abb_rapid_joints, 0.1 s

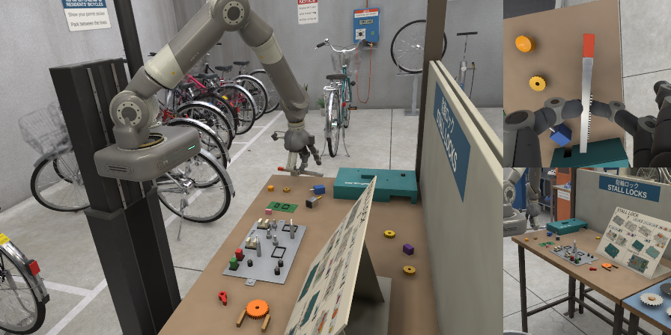R joints -29 46 25 107 -42 36 -19, 399 412 47, 1 5 -100, 9 99 5, 8, tips 0 -18 157, 30 105 171, 0 13 160, -30 105 171. Torso joints 852. Base. Camera 874 -759 599, -47 80 -38, 88 47 -10
MoveAbsJ [-29.1,46.0,25.5,107.5,-42.2,36.1,-18.5], vmax, fine, tool0;
g_MoveTo 8.0;
Set_thumb [0.0,-18.0,156.5];
Set_index [30.3,105.1,171.4];
Set_middle [0.0,13.3,159.6];
Set_ring [-30.3,105.2,171.2];
Set_torso [852.0];
Set_base [0.0,0.0,0.0];

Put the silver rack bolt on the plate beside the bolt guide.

MoveAbsJ [-27.5,38.8,24.8,110.8,-37.1,39.6,-11.1], vmax, fine, tool0;
g_MoveTo 0.0;
Set_thumb [0.0,-8.0,151.4];
Set_index [30.3,98.7,174.4];
Set_middle [0.0,-3.6,149.2];
Set_ring [-30.3,99.1,175.0];
Set_base [0.1,0.0,0.0];
